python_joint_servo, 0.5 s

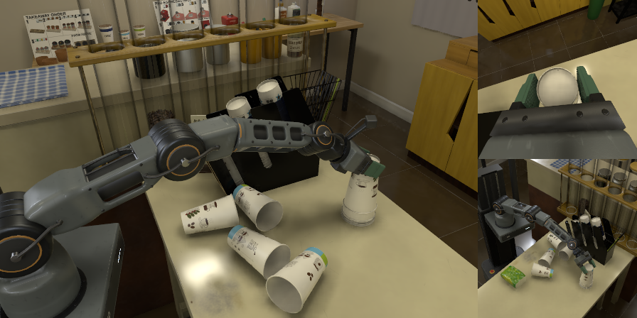R joints -19 69 40 -39 18 -135, 820 222 1024, 85 8 -52, 10 -99 0, 62. Torso joints 550. Base. Camera 394 -539 1567, 10 84 -54, 99 -14 -3
arm.servo_j([-0.330, 1.200, 0.690, -0.685, 0.312, -2.364])
arm.gripper.move(0.062)
torso.move(0.550)
base.move(0.000, 0.000, 0.000)

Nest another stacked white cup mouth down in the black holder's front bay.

arm.servo_j([-0.329, 1.157, 0.669, -0.578, 0.363, -2.478])
arm.gripper.move(0.059)
base.move(0.000, 0.000, 0.001)
